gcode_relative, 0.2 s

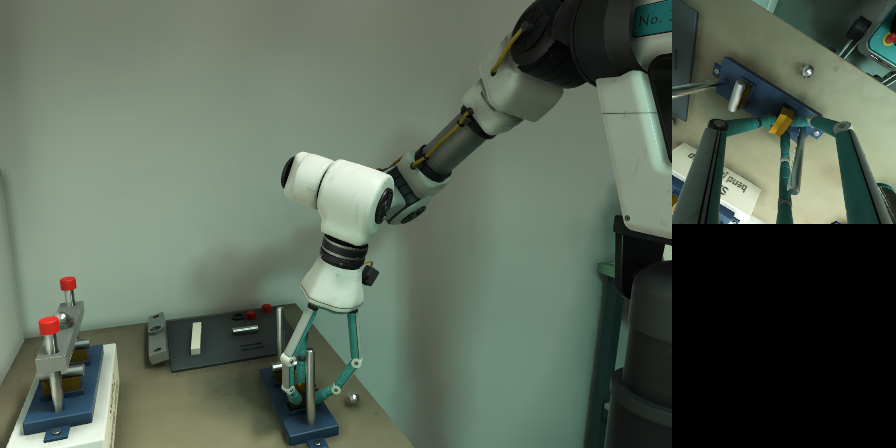R 393 -243 39, 21 -14 -97, 2 99 -14, 20, tips 0 -20 199, 12 9 198, -12 9 198. Base. Camera 582 363 416, -36 -91 -21, -93 36 0

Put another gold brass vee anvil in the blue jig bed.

G91 G1 X0.7 Y0.7 Z-1.3 A0.4 B0.0 C0.2 S5.4
